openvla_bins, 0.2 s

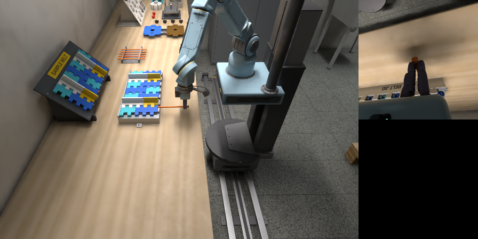R 26 -62 1072, 1 73 68, 2 68 -73, 6. Base. Camera 738, -1 -73 -68

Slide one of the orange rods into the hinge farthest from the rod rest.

109 128 128 128 128 128 0 128 128 128
